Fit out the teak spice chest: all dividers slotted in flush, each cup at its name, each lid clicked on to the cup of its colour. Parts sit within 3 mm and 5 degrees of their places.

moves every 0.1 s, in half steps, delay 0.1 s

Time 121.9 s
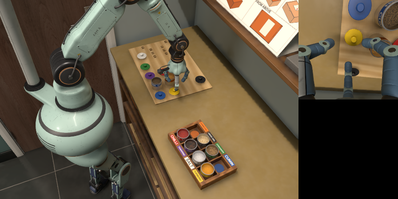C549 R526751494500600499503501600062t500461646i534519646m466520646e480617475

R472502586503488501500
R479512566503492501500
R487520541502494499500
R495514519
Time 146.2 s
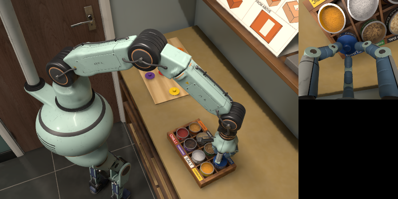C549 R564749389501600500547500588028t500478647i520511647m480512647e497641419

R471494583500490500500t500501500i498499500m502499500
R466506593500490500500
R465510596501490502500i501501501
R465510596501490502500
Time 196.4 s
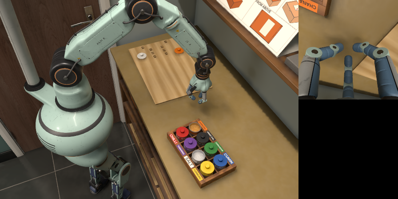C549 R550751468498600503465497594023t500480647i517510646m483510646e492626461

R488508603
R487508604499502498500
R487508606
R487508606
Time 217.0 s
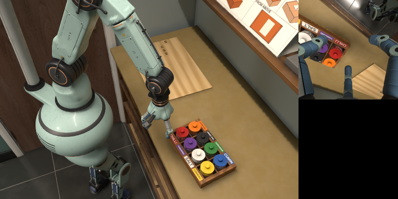C549 R505730412501600500452501588089t500447646i546526647m454526646e458599437

hold
hold
hold
hold
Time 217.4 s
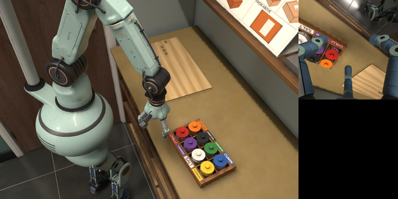C549 R503731413500600500452500588089t500447646i546526647m454526646e458598437

hold
hold
hold
hold
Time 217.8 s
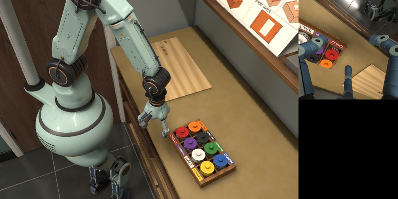C549 R503731413500600500452500588089t500447646i546526647m454526646e458598437

hold
hold
hold
hold
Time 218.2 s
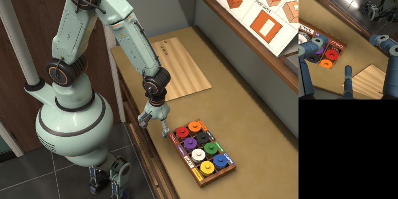C549 R503731413500600500452500588089t500447646i546526647m454526646e458598437

done
